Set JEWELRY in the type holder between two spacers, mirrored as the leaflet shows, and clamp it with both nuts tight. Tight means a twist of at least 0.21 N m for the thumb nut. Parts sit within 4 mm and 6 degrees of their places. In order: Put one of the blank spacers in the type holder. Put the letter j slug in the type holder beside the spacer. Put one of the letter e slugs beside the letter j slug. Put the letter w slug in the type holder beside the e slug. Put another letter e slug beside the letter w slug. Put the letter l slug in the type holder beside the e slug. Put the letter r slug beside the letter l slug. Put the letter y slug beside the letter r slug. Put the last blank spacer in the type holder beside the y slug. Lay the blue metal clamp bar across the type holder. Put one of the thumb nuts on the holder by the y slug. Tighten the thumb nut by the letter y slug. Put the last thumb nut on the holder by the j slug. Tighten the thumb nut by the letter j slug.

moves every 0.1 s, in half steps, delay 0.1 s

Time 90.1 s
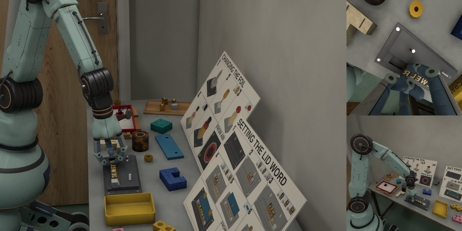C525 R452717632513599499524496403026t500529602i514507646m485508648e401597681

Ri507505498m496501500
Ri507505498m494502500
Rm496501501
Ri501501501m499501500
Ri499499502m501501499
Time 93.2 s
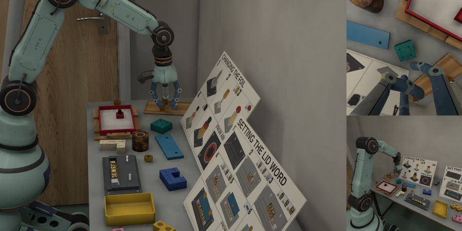C525 R493704712506600499478502597033t500529602i520512647m481511647e414603696

R501502597497400504500
R501504597497400504500
R499504597497400504500
R499504597497400504500
R497504595499404504500
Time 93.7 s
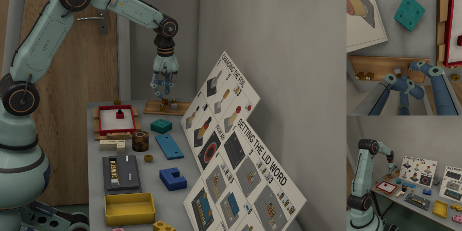C525 R493705742502600499404502528033t500529602i520512647m481511647e420608705

R498506587501410504500
R499516571502426502500
R499526557502442502500
R500530536502464500500
R501530516502484500500
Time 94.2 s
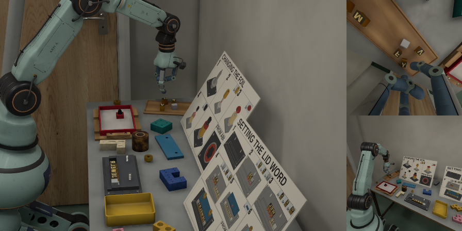C525 R493711757500600500403500474033t500529602i520512647m481511647e426614713

R499524506500494500500
R500516502
R500508500
hold
hold
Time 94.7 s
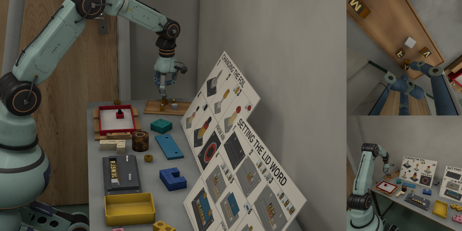C525 R493714758500600500404500473033t500529602i520512647m481511647e427615715

hold
R504508503
R506518503
R506522503
R502518500
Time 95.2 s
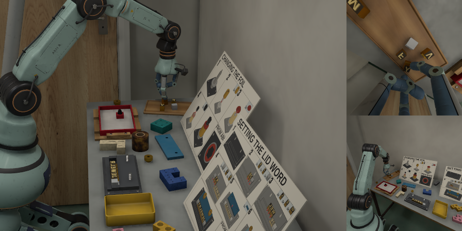C525 R494717758500600500404500473033t500529602i520512647m481511647e429617715

R500512500502500498500
R500510500
R500506500500500500500
hold
hold
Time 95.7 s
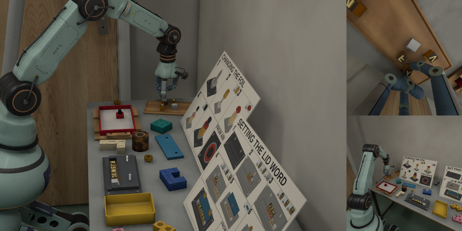C525 R494719758500600500404500473033t500529602i520512647m481511647e429617716

Ri494496500m506497500
hold
hold
Ri495497499m505497499
Ri492497498m507497498
Ri489496496m509497497
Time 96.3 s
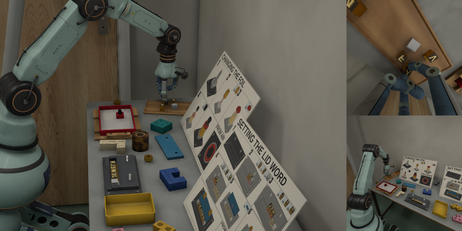C525 R494719758500600500404500473027t500528602i516508648m485507647e429617716

Ri487496495m510498497
Ri485496493m511500496
Ri483496492m512503496
hold
hold
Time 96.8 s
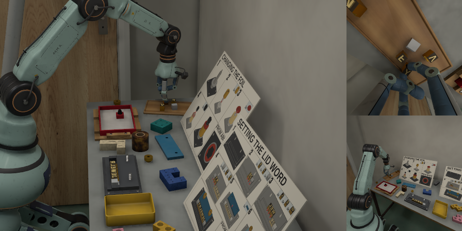C525 R494719758500600500404500473025t500529602i516508648m486505647e429617716

R500478500
R499452496500504500500
R495428479500522498500
R490420458500544498500
R487444431503568496500
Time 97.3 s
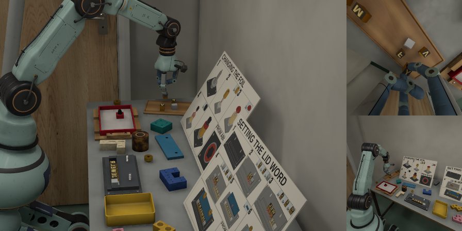C525 R494707755501600500401501485025t500529602i515509648m486506647e423611711

R484476412503588496500
R481490404505598497500
R481494402505600495500
R479492402505600495500
R479492403507598497500
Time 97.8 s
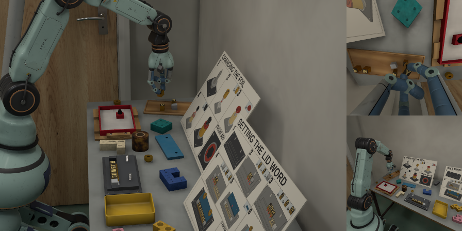C525 R489701730508600502425504565025t500529602i514508647m485507647e410601698

R481492404509598497500
R481492402511600498500
R481492404511600496500
R481494406511596498500
R481494404514596498500
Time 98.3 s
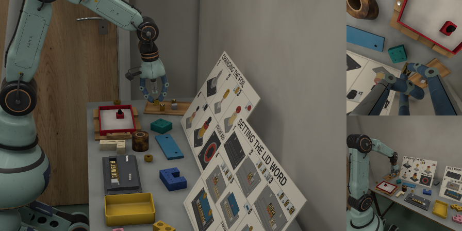C525 R483699704514599503510496599025t500528602i514508647m485508647e397596691

R481494404514598498500
R477496403514598498500
R476496407517596497500
R474498411519596497500
R469500414519594497500
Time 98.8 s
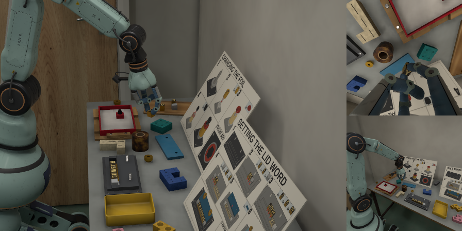C525 R477698677520598504585481549025t500529602i514508647m485508647e390594691

R465504417521594497500
R460504423523594496500
R455508426525594496500
R450510429527592494500
R450512435527588494500
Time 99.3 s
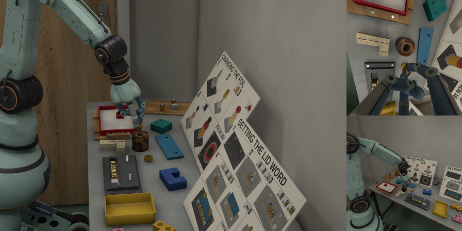C525 R466699656528596505588476459025t500529602i514508647m485508647e386594693

R449514439529586495500
R452514446527576496500
R459514453525566498500
R468520462521554497500
R474530472516542499500
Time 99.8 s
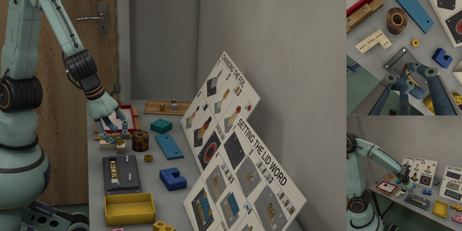C525 R453703641538592507535492407025t500528602i514508647m485508647e389594693

R484534483508524499500
R491534491504512501500
R496528497
R500520500
R500512502
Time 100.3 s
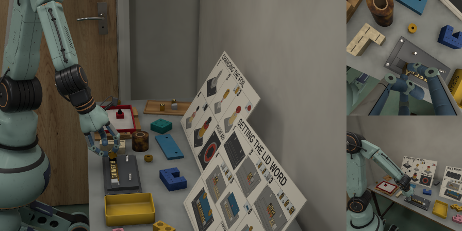C525 R450712637539592506519499402025t500529602i514508647m485508648e393595688

R500506500
R500504500
hold
hold
hold
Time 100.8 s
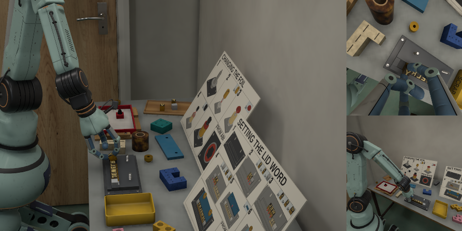C525 R450713638539592506519498402025t500529602i514508647m485508648e394595687

R502498498499512504500
R505500497499522508500
R504504499
R500508500500504502500
R498510500500502500500
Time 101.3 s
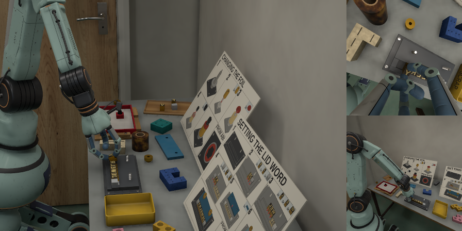C525 R451714637536593502509498400025t500529602i514508647m485508648e394595688

R500508500
R498506502
R496502501
R498500500499500504500i499500499m502500499
R502500500498500510500m504500498
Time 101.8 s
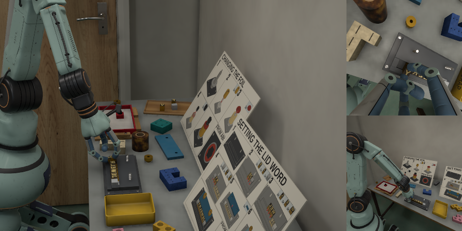C525 R450715637535594502509498400025t500528602i514508647m484508648e394595687

R508502501499500522500m506500497
R512502502497500532500i496499498m508499496
R514502500495500534500i493498497m509499496
R512502498493500531500i491498496m509499496
R509502497497500520500
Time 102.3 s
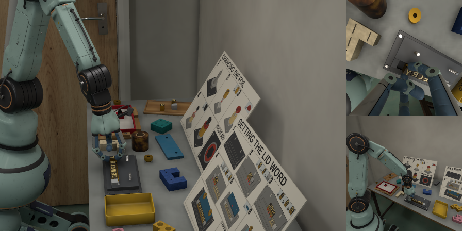C525 R452716637509600498510497401026t500529602i516508647m486508646e399597684

R505502497499500508500
hold
hold
hold
Ri508505500m492504500
